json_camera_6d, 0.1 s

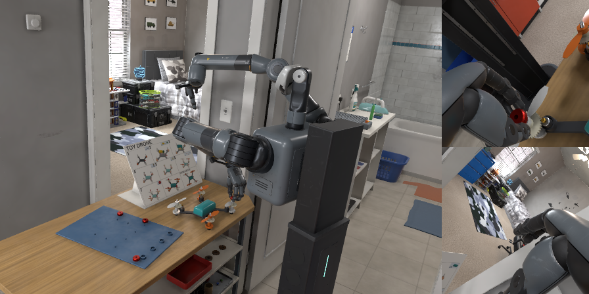R -139 -228 1745, 3 73 69, -26 -66 71, 96, tips 17 -13 122, 29 106 123, 6 107 125, -18 107 121. L 57 228 1654, -10 93 35, -51 -35 79, 17, tips 18 -28 124, 25 -63 125, 6 -61 124, -13 -42 57. Base. Camera 828, 8 -94 -32
{"right": {"position": [-0.139, -0.228, 1.745], "rotation": [-0.964, 0.205, -0.168, -0.263, -0.656, 0.708], "gripper": 0.096, "thumb": [0.017, -0.013, 0.122], "index": [0.029, 0.106, 0.123], "middle": [0.006, 0.107, 0.125], "ring": [-0.018, 0.107, 0.121]}, "left": {"position": [0.057, 0.228, 1.654], "rotation": [-0.857, 0.100, -0.506, -0.506, -0.349, 0.789], "gripper": 0.017, "thumb": [0.018, -0.028, 0.124], "index": [0.025, -0.063, 0.125], "middle": [0.006, -0.061, 0.124], "ring": [-0.013, -0.042, 0.057]}, "base": [0.000, 0.000, 0.000]}

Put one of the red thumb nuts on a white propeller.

{"right": {"position": [-0.139, -0.228, 1.746], "rotation": [-0.964, 0.205, -0.169, -0.263, -0.655, 0.708], "gripper": 0.096, "thumb": [0.017, -0.013, 0.122], "index": [0.029, 0.106, 0.124], "middle": [0.006, 0.107, 0.125], "ring": [-0.018, 0.107, 0.121]}, "left": {"position": [0.057, 0.230, 1.656], "rotation": [-0.994, -0.078, -0.076, -0.044, -0.351, 0.935], "gripper": 0.003, "thumb": [0.017, -0.039, 0.121], "index": [0.025, -0.058, 0.123], "middle": [0.006, -0.058, 0.123], "ring": [-0.013, -0.043, 0.057]}, "base": [0.000, 0.000, 0.000]}
